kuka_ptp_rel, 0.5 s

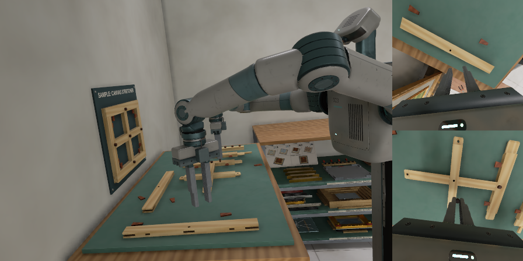R joints 83 64 -75 116 91 -100 69, 522 -371 952, 0 0 -100, -30 -95 0, 12. L joints 113 19 -123 76 -62 73 157, 708 130 975, 0 0 -100, -94 -35 0, 33. Torso joints 658. Base. Camera 824 898 1314, -16 -97 -17, -98 18 -12

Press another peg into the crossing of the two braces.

R: PTP_REL {A1 -1.17, A2 -4.74, A3 -0.36, A4 -8.26, A5 -2.76, A6 0.81, A7 -4.12}
R: GRIP(0.0)
L: PTP_REL {A1 0.15, A2 0.06, A3 -0.01, A4 0.30, A5 -0.04, A6 -0.06, A7 0.20}
